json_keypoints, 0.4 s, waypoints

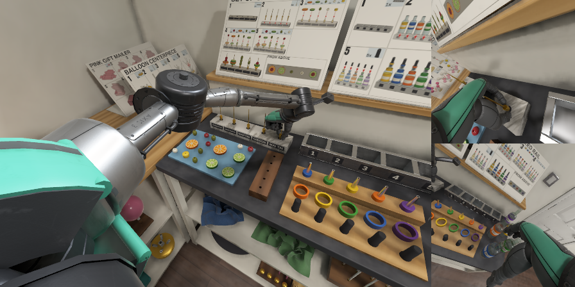R 441 -177 281, 0 0 -100, 100 0 0, 96, tips 15 -12 123, 21 106 124, 4 106 125, -13 107 122, -28 104 102. L 681 263 56, 7 -4 -100, -54 -84 -1, 9, tips 15 -30 124, 15 -63 126, 6 -44 67, -10 -40 60, -22 -40 55. Base. Head 41 35. Camera 125 57 515, 53 53 -66, 65 -76 -9
{"right": {"points": [441.6, -176.5, 401.4, 383.5, -176.4, 281.4, 499.5, -176.6, 281.3], "thumb": [14.9, -12.0, 123.1], "index": [21.1, 105.6, 124.2], "middle": [3.9, 106.3, 125.3], "ring": [-12.6, 106.7, 121.6], "little": [-28.2, 104.4, 102.2]}, "left": {"points": [672.8, 267.1, 175.6, 672.9, 250.6, 55.8, 688.4, 275.1, 56.0], "thumb": [14.8, -29.5, 124.5], "index": [15.3, -63.1, 126.0], "middle": [6.3, -44.1, 67.3], "ring": [-9.9, -40.1, 60.5], "little": [-21.6, -40.3, 54.9]}, "base": [0.0, 0.0, 0.000], "head": [0.713, 0.617]}

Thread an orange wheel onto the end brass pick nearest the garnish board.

{"right": {"points": [441.4, -176.3, 400.7, 383.4, -176.3, 280.8, 499.4, -176.4, 280.7]}, "left": {"points": [666.6, 267.3, 197.1, 665.7, 249.1, 77.4, 683.4, 277.0, 77.6], "thumb": [14.8, -25.6, 124.5], "index": [14.8, -68.0, 125.0], "middle": [6.3, -44.7, 71.8], "ring": [-9.9, -40.6, 64.5], "little": [-21.7, -40.3, 57.4]}, "base": [0.0, 0.1, 0.000], "head": [0.701, 0.615]}
